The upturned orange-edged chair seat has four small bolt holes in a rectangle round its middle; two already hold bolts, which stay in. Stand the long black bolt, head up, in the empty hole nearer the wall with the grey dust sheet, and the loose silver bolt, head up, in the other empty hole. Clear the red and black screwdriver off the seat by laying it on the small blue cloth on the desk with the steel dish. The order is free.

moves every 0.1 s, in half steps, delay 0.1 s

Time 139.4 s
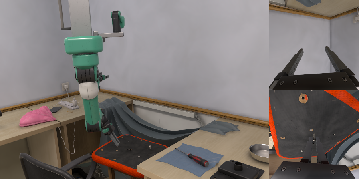C513 R461685633546589504519485597012e437623571 L426591779510507599400500510080e415623669

R490514496477462501500
R494510500489480500500
hold
hold
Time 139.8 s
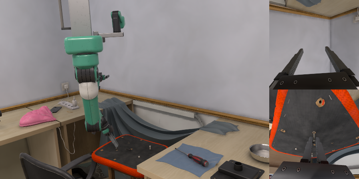C513 R460687633545589503502495600012e436623572 L426591779510507599400500510080e415623669

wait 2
R500502500
R499506499500500497500
R499510499
R499512499
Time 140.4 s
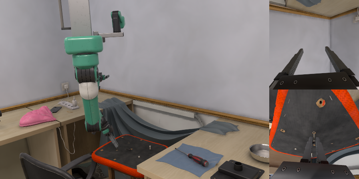C513 R460688633545589503501496600012e436623572 L426591779510507599400500510080e415623669

R500512500
R501510501
R503506500
R503504500
